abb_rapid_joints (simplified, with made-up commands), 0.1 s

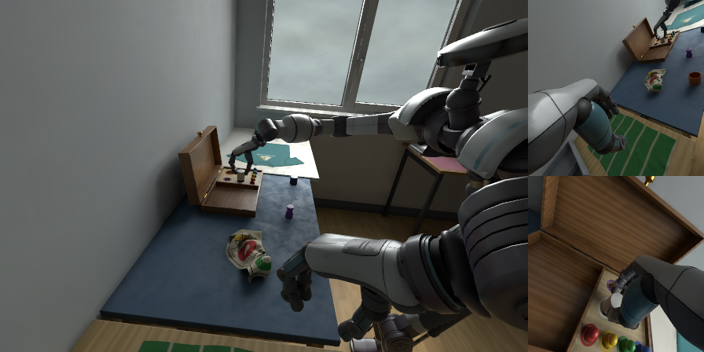R joints 79 61 -57 99 49 -62 43, 796 -396 860, 0 1 -100, 100 -8 0, 32, tips 21 31 153, 31 81 155, 6 84 155. L joints 72 108 -46 120 118 -45 -27, 535 491 1081, 7 -5 -100, -82 57 -8, 50, tips 21 -23 153, 30 -93 154, 6 -93 154. Torso joints 429. Base. Camera 626 728 1401, 4 -90 -44, -99 -8 7
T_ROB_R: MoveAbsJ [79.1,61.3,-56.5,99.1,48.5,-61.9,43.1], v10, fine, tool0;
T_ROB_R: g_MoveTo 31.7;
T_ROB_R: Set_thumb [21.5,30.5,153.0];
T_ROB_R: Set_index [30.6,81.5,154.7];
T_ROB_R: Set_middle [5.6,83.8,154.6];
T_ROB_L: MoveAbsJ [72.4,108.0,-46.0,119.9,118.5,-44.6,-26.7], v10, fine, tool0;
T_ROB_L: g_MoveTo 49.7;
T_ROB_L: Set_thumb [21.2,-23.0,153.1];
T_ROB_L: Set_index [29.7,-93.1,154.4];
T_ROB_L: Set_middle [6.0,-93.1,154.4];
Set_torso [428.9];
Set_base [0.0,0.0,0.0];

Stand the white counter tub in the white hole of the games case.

T_ROB_R: MoveAbsJ [79.0,61.1,-56.5,98.9,48.4,-61.8,43.1], v10, fine, tool0;
T_ROB_R: g_MoveTo 17.3;
T_ROB_R: Set_thumb [22.3,44.6,149.9];
T_ROB_R: Set_index [29.6,72.4,152.5];
T_ROB_R: Set_middle [6.4,79.9,152.6];
T_ROB_L: g_MoveTo 49.4;
T_ROB_L: Set_thumb [21.3,-23.2,153.1];
T_ROB_L: Set_index [29.7,-92.8,154.4];
Set_base [0.1,0.0,0.0];
